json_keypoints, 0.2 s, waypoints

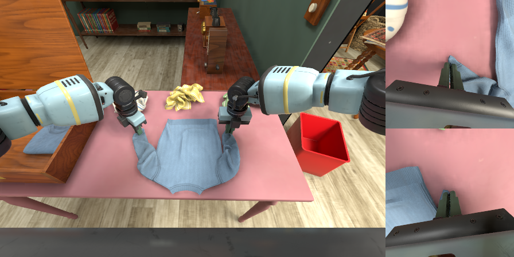R 575 -150 15, 0 2 -100, -2 -100 -2, 5. L 577 225 15, 1 -1 -100, -65 -76 0, 4. Base. Head 0 52. Camera 183 0 536, 62 0 -79, 0 -100 0
{"right": {"points": [575.3, -151.9, 134.5, 575.1, -137.5, 14.7, 574.7, -162.4, 14.3]}, "left": {"points": [576.7, 225.9, 134.8, 569.5, 215.8, 14.8, 585.3, 234.3, 14.8]}, "base": [0.0, 0.0, 0.000], "head": [0.000, 0.908]}

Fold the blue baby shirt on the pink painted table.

{"right": {"points": [574.3, -150.8, 132.5, 574.1, -139.8, 12.6, 573.8, -159.8, 12.4]}, "left": {"points": [576.8, 226.1, 133.7, 571.0, 217.6, 13.7, 584.0, 232.8, 13.7]}, "base": [0.0, 0.1, 0.000]}
